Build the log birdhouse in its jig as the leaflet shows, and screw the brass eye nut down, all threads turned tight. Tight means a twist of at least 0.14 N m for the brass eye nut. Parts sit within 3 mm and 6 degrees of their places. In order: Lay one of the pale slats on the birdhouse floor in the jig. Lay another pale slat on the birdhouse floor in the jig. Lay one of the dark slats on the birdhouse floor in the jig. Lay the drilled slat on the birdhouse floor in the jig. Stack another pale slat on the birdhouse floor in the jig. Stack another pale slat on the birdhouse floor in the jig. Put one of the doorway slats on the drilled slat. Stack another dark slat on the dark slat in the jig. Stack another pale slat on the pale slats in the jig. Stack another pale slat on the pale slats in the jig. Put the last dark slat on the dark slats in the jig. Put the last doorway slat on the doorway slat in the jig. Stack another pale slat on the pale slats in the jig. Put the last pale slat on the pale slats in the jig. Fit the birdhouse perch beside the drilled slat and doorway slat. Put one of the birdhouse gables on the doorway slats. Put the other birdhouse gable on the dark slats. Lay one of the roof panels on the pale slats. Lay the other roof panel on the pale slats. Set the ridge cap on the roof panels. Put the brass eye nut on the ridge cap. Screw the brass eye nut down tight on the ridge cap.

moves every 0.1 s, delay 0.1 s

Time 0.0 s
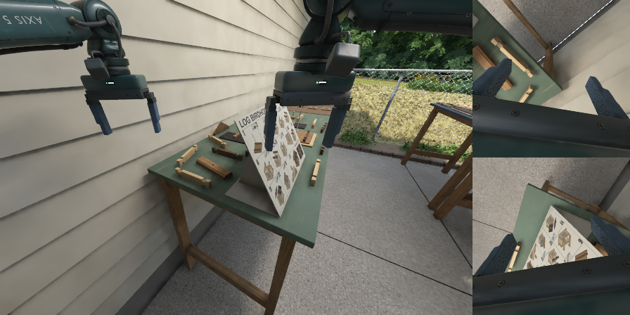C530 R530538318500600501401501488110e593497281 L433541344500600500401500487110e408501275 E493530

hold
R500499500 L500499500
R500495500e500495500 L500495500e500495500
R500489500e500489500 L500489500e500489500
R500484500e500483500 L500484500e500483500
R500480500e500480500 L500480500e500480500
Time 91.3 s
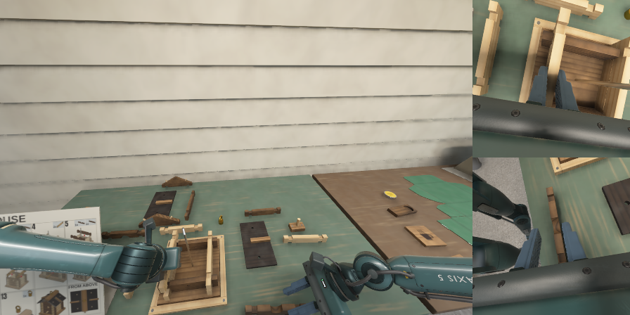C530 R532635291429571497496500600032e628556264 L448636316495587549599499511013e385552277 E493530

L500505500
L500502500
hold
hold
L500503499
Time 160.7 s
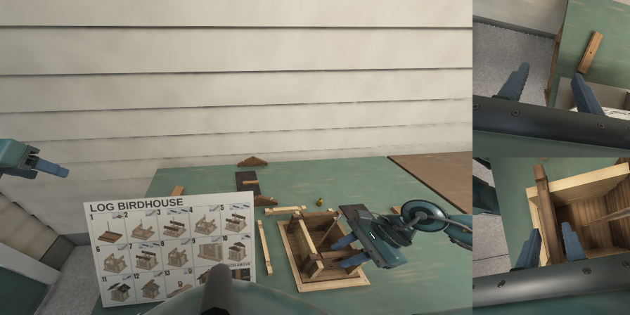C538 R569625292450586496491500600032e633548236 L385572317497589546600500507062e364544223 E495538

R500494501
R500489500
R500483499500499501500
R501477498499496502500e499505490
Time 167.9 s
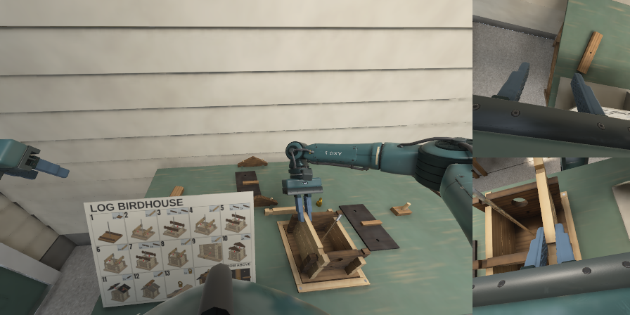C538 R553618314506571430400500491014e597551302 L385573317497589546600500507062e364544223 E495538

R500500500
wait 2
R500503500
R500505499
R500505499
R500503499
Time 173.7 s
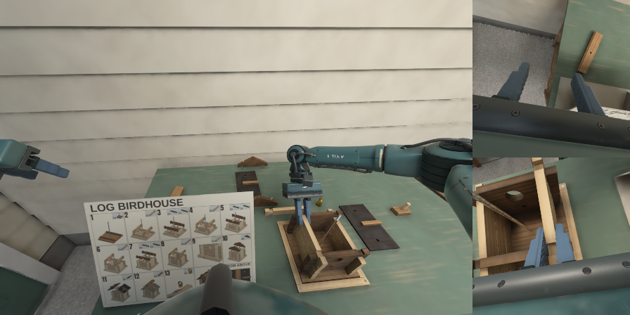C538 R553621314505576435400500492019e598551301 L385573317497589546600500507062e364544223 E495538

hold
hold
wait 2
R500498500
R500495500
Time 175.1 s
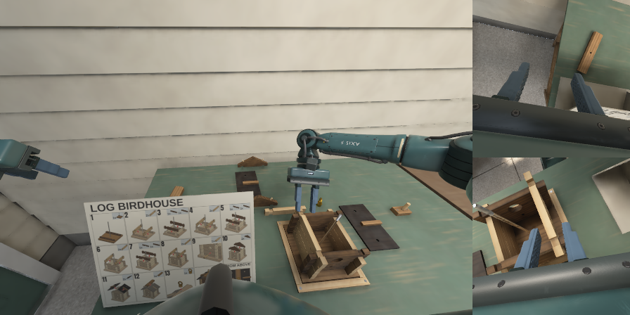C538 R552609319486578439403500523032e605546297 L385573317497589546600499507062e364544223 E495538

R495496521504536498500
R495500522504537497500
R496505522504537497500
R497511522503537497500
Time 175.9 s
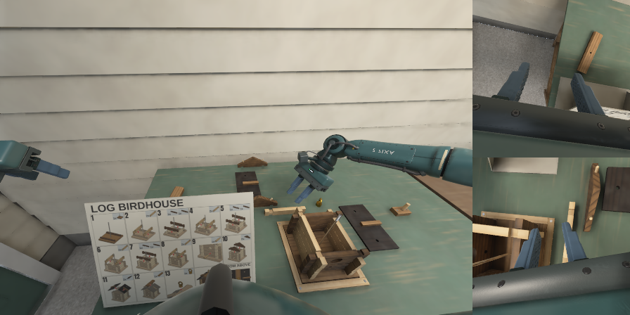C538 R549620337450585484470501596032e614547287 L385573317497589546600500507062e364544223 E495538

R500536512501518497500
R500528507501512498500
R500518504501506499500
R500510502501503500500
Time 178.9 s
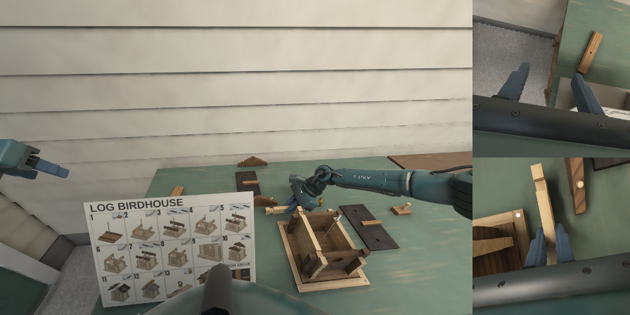C538 R549644342450586495489500599013e609558291 L385573317497589546600500507062e364544223 E495538

R508450491500488500500e512475491
R510443488500485500500e512474490
R512441486499483500500
R515442483499479501500
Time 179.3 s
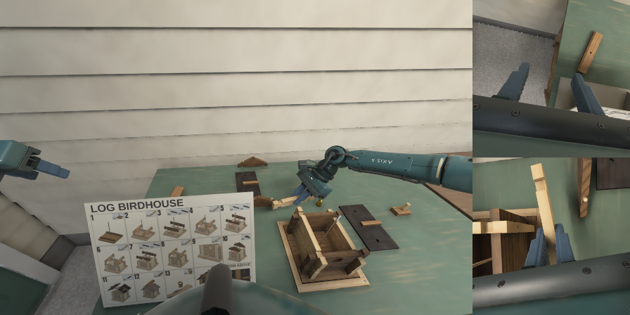C538 R553623338452587486471499596013e615549287 L385573317497589546600500507062e364544223 E495538

R518445480499474501500
R521450476499470500500
R525454474500466500500
R528461472500463500500e503486494
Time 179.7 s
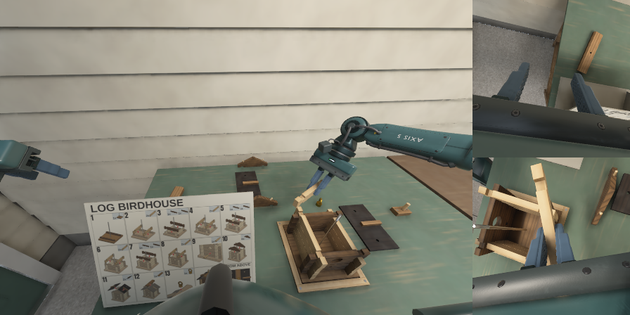C538 R561600329461587469437500578013e618542282 L385573317497589546600500507062e364544223 E495538

R529470471499462500500
R528486472499464500500
R527506475499465500500
R525526477500468500500
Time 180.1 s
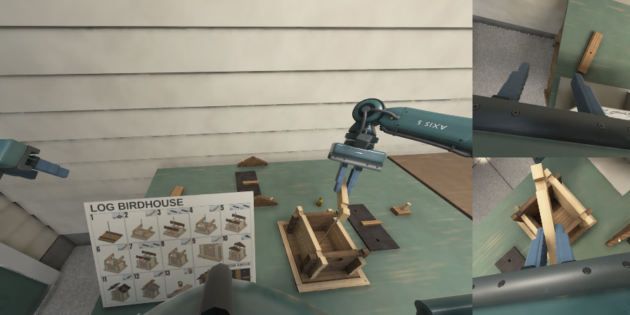C538 R573590317482587454407499535013e620538279 L385573317497589546600499507062e364544223 E495538

R522543480500472500500
R518548484500478500500
R513544488500483500500e500508500
R509533492500489500500
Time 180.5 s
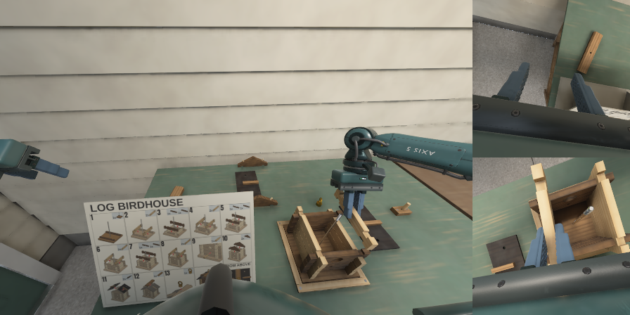C538 R582610309502586450400499496013e622543277 L385573317497589546600500507062e364544223 E495538

R504520496
R501510499501498500500
hold
hold
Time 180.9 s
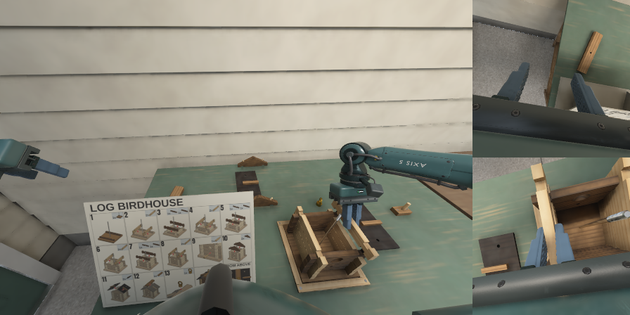C538 R584615308505587451400500490013e622544277 L385573317497589546600500507062e364544223 E495538

R500500500
R500500500
R500502500
R500504500499501500500
R499507500
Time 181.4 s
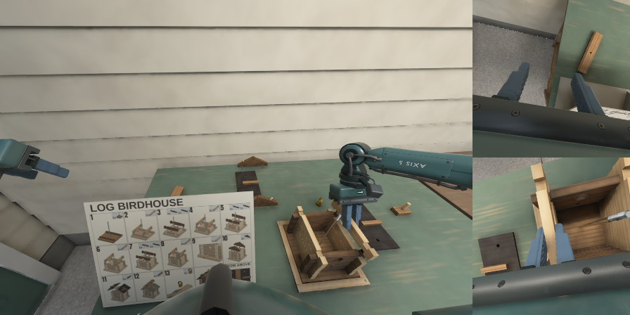C538 R584616308504587451400500490013e622544277 L385573317497589546600500507062e364544223 E495538

R499508501
R500506501
hold
hold
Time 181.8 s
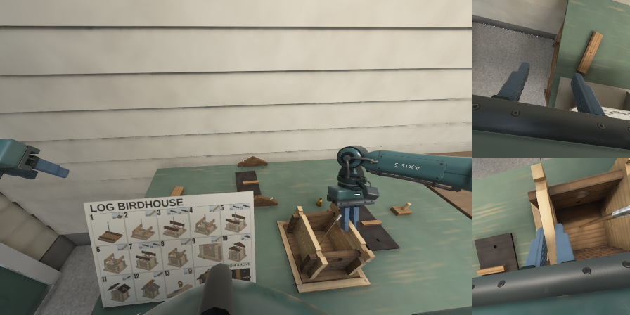C538 R583619308504586450400500491013e621545278 L385573317497589546600500507062e364544223 E495538

hold
R500503499
R500505499
R500505499
R499503500
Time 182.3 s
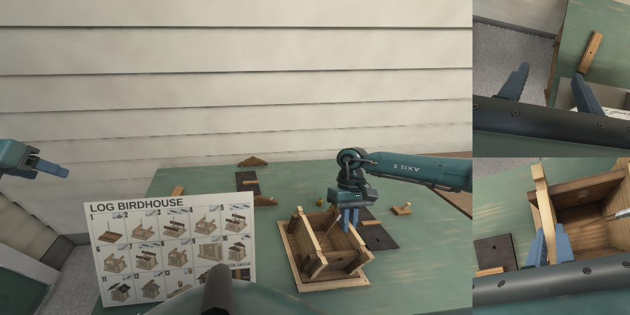C538 R583620308504586450400500491013e621546278 L385573317497589546600500507062e364544223 E495538

hold
hold
R500502499500500500500
hold
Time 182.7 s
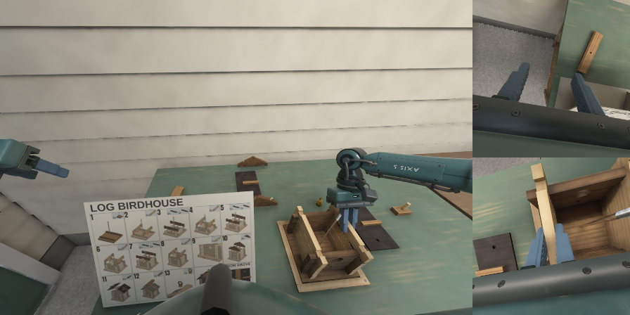C538 R583620308504587451400500491013e621546278 L385573317497589546600500507062e364544223 E495538

hold
R500501500500500500500
R500500500501500500500
hold
R501500501
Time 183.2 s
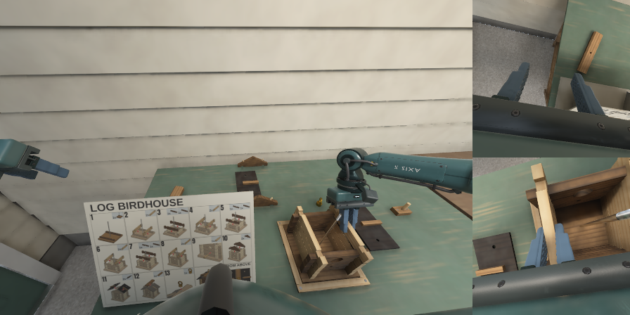C538 R583620308504587452400500491013e621546278 L385573317497589546600500507062e364544223 E495538

hold
R500501500498500500500
hold
R500501500
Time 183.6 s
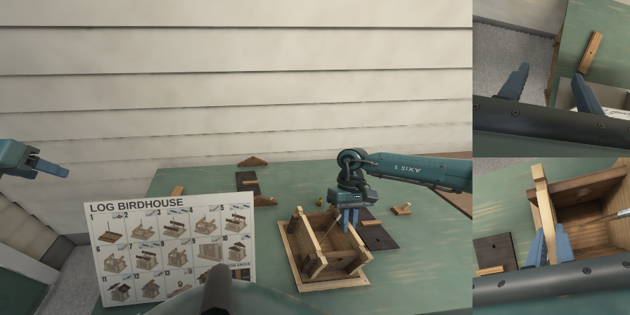C538 R583621308504587450400500491013e621546279 L385573317497589546600500507062e364544223 E495538

hold
hold
R500501500
R500503499
R501504499
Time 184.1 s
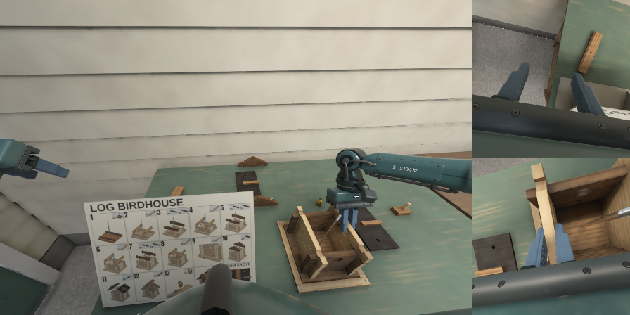C538 R583621308504587450400500491013e621546279 L385573317497589546600500507062e364544223 E495538

R501503499
hold
R500501500
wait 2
R500501500500500500521
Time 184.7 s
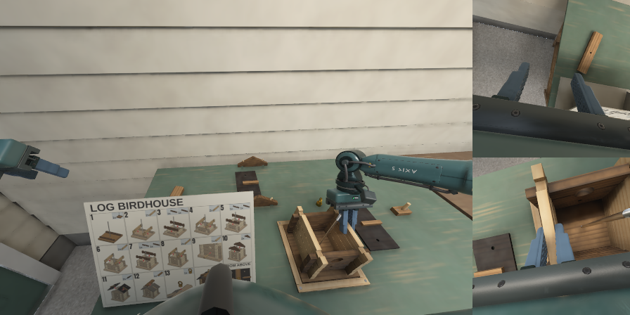C538 R584622308504586450400500491013e621547279 L385573317497589546600500507062e364544223 E495538

hold
hold
hold
hold
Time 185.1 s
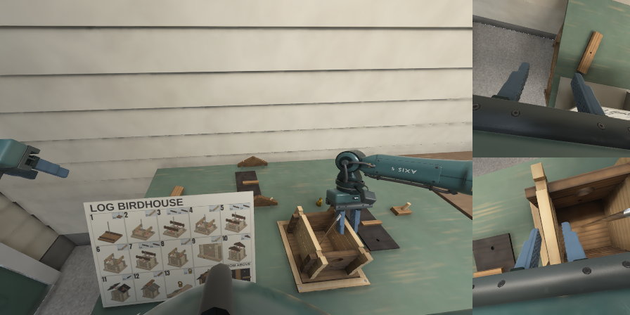C538 R584622308504586450400500491034e621547279 L385573317497589546600500507062e364544223 E495538

hold
R500499500
R500497500
R500493500
R500488500
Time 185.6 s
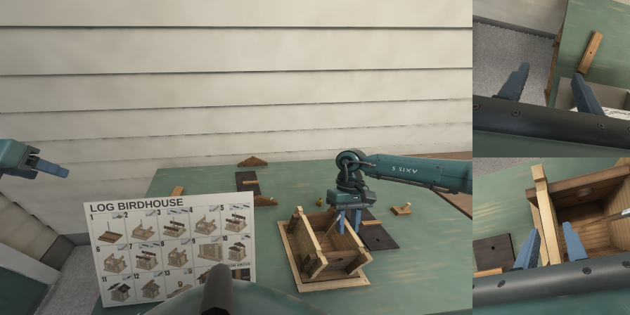C538 R584621308504586450400500491034e621546279 L385573317497589546600500507062e364544223 E495538

R500484501501501501500
R499481501502504502500
R497480502502509503500
R495481503503514505500
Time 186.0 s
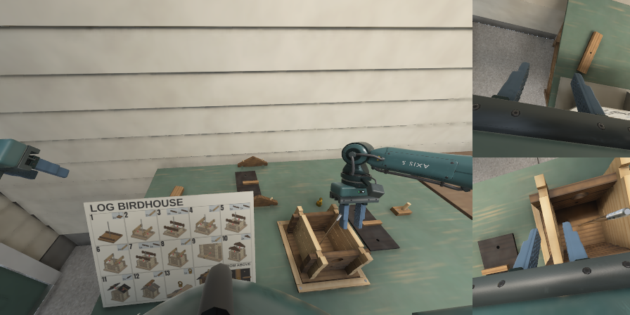C538 R583613308499588452400498498034e623544275 L385573317497589546600500507062e364544223 E495538

R494485505504521507500
R494489506504528510500
R495493508503533511500
R497496510502535511500
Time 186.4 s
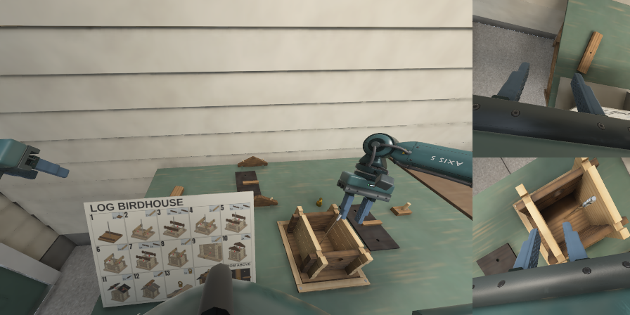C538 R581608311471588463408484535034e628545265 L385573317497589546600499507062e364544223 E495538

R501497513500536511500
R505498515498536510500
R509499518497536510500
R513500520496536510500
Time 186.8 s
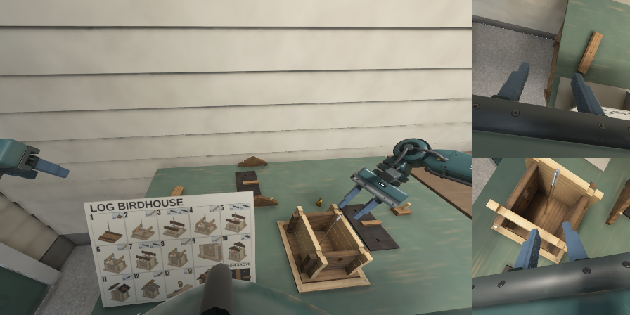C538 R582607316446582481436474572034e630546257 L385573317497589546600499507062e364544223 E495538

R519501522495536509500
R525502523495536509500
R530502525495537509500
R535503525494537508500
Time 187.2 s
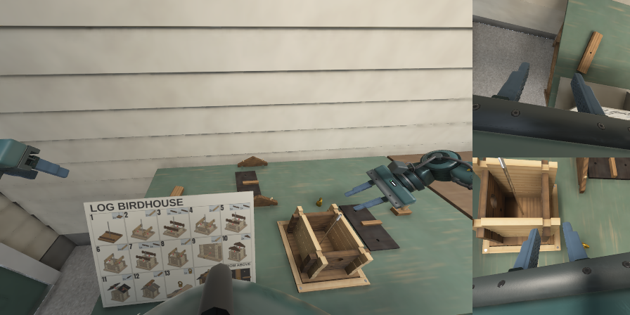C538 R592608327431572513493475597034e632547248 L385573317497589546600499507062e364544223 E495538

R541505525494536508500
R547507524494536508500
R552508523494536507500
R557509521494536506500
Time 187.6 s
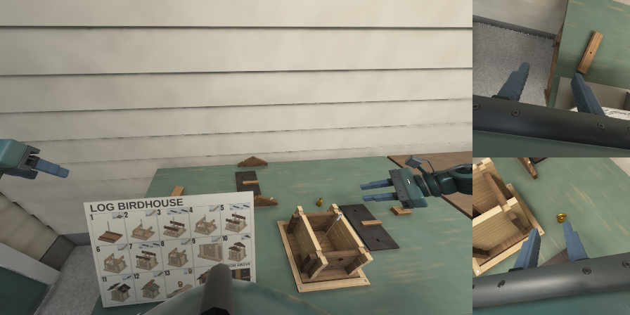C538 R611610337438566542546487588034e633547246 L385573317497589546600500507062e364544223 E495538

R560511517494535505500
R563513514495534504500
R565513510496533503500
R566514507496532502500
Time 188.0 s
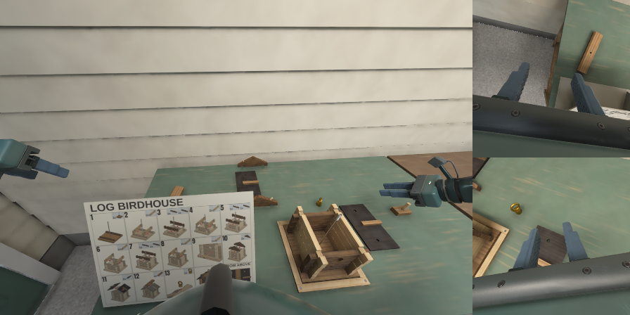C538 R638615344460567563583498555034e632547247 L385573317497589546600499507062e364544223 E495538

R563514503496530501500
R558515500497526500500
R549515498497521499500e498502513
R537514498498516498500e498502513
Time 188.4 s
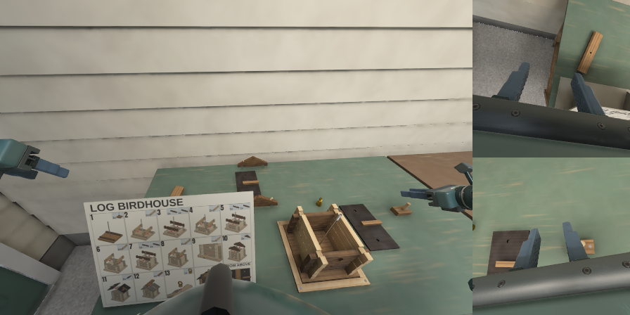C538 R660620344483569570597501523034e632549250 L385573317497589546600499507062e364544223 E495538

R523510499499510499500e499501511
R512508499499505499500
R505504500
hold
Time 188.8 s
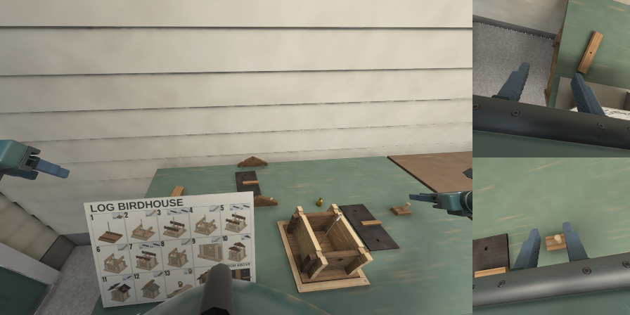C538 R669625344493571570600500510034e631550255 L385573317497589546600500507062e364544223 E495538

R500501500500500500500
hold
hold
R500504501
R501510502
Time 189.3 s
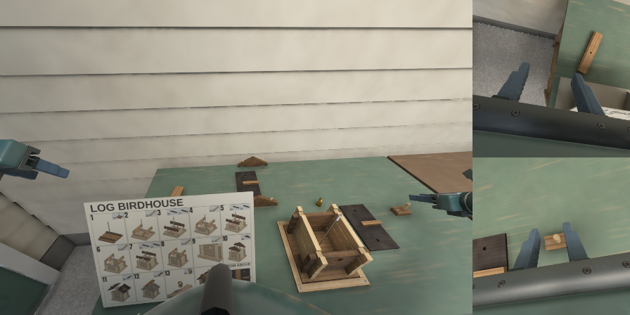C538 R669626344493571570600500510034e631550256 L385573317497589546600500507062e364544223 E495538

R501518503
R501524504
R500527503
R500526502501500500500
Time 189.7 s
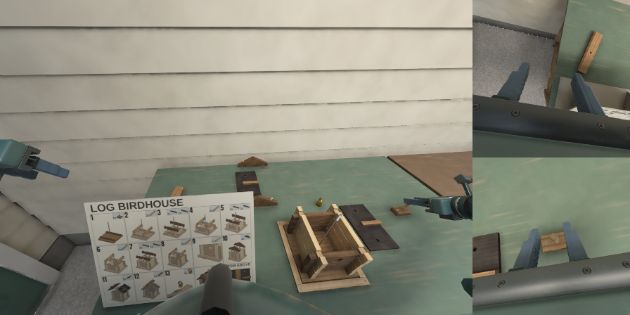C538 R670635345493571570600500510034e628556263 L385573317497589546600500507062e364544223 E495538

R500519500
R500512499
R500505500
R500502500
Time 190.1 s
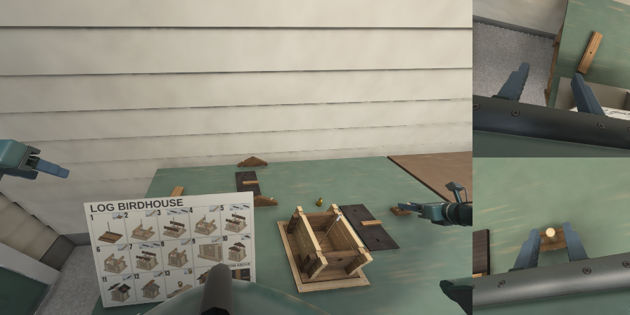C538 R670640345493570571600500510034e626561265 L385573317497589546600500507062e364544223 E495538

hold
hold
R500500500500500500466
hold
hold
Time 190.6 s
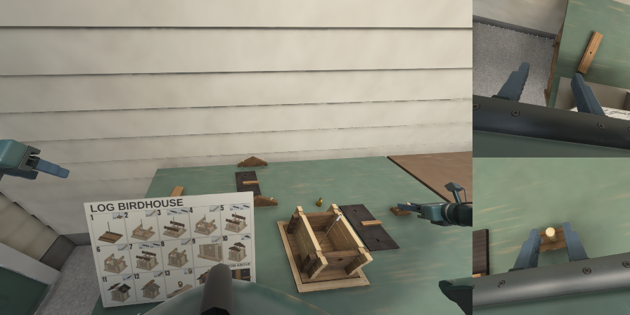C538 R670641345493570571600500510026e626561266 L385573317497589546600500507062e364544223 E495538

hold
hold
hold
R500498500
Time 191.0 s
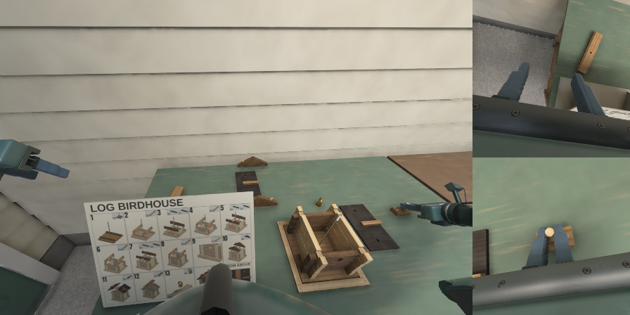C538 R670641345493570571600500510011e626561266 L385573317497589546600500507062e364544223 E495538

R500496500
R500490500
R500484500
R500481497500501502500
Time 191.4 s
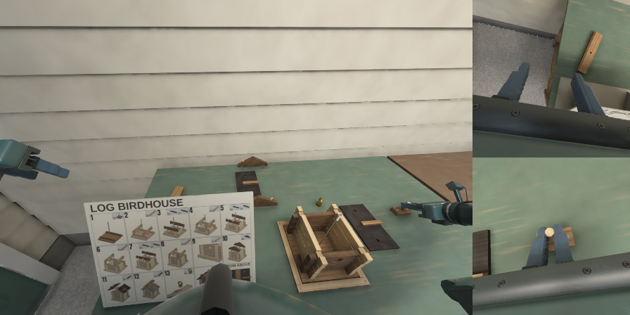C538 R670639345493570571600500510011e626560264 L385573317497589546600500507062e364544223 E495538

R499481493500503505500
R497486485500506511500
R495494474500510519500
R494502465499515525500
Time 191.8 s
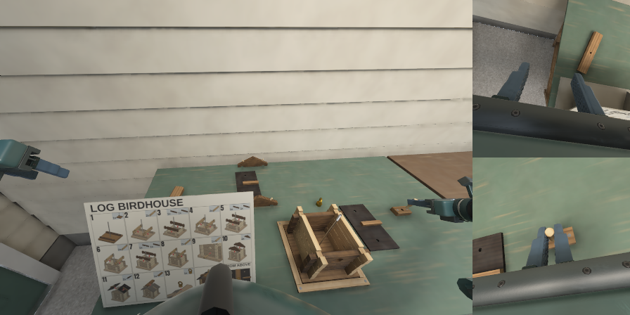C538 R669631341490569572599512503011e631552255 L385573317497589546600500507062e364544223 E495538

R492507460497518529500
R490509457495520531500
R487508457493521530500
R484507458491522530500
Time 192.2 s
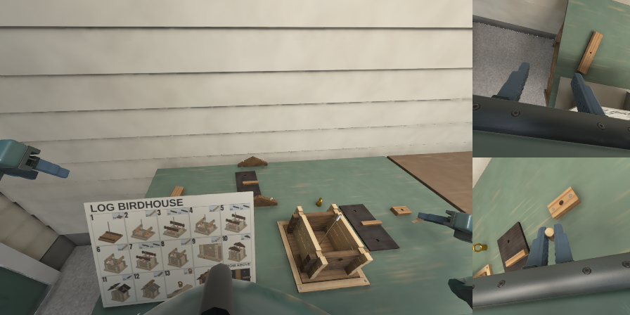C538 R666633326481566572586546480011e632550248 L385573317497589546600500507062e364544223 E495538

R481505459490522529500e502488473
R478504459489521529500e502487471
R475502460489521529500e500488472
R471500461488521529500
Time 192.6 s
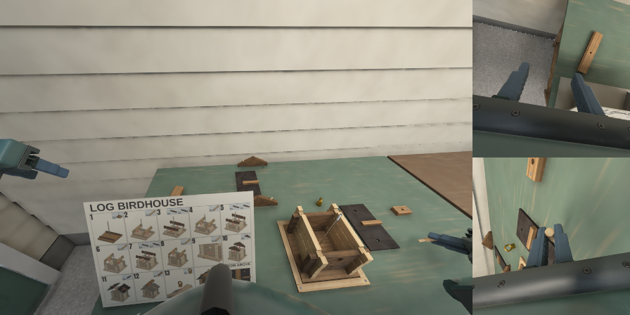C538 R657636306474567569543573446011e633543233 L385573317497589546600499507062e364544223 E495538

R467499462487521529500
R463495463487521529500
R459493464487520529500
R456491465487520529500
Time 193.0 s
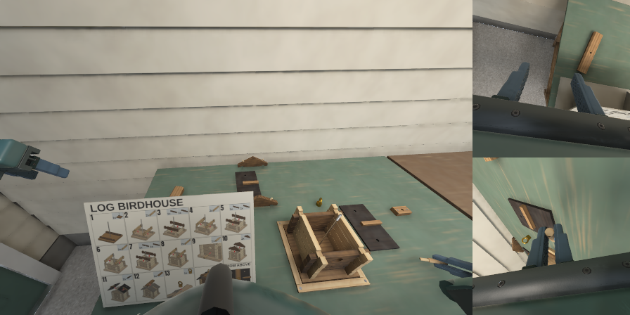C538 R644635292467567567498570429011e632537225 L385573317497589546600500507062e364544223 E495538

R452490468486520529500
R449488471486520529500
R446488474486519529500
R446489477486519529500
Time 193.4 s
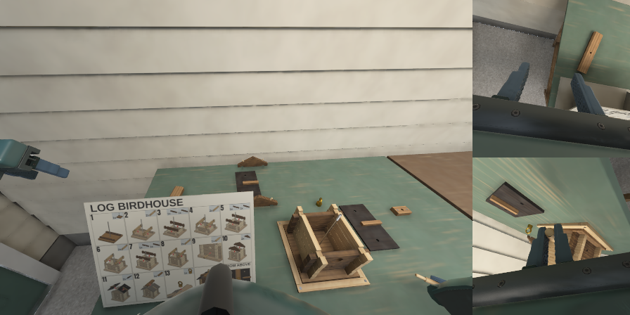C538 R621630277457564564446539426011e628525218 L385573317497589546600500507062e364544223 E495538

R446491482486519529500
R447495488486520529500
R449499494486520529500e503506503
R451505499485519529500e506516506
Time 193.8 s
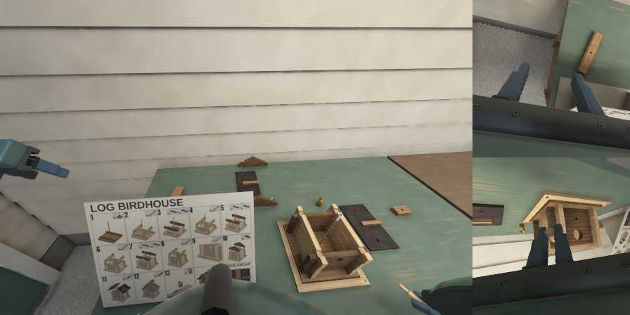C538 R601627271451558565421501439011e627522218 L385573317497589546600500507062e364544223 E495538

R454511503484518529500e510524517
R457517507484517528500e513531533
R461523510483516527500e513536547
R466525512484513524500e508539547
